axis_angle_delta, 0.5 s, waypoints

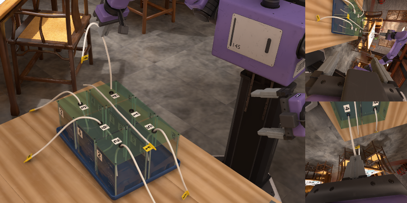R 566 -323 375, -11 -51 -85, 98 -21 0, 5. L 565 260 354, -4 -90 -44, -9 -44 89, 94. Camera 1385 564 966, -63 -51 -59, -66 75 5

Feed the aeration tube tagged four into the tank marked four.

right position: 0.1 0.0 -1.3; gripper: 0.6
left position: 0.0 0.0 0.0; rotation: 0.70 -0.67 -0.25 0.3
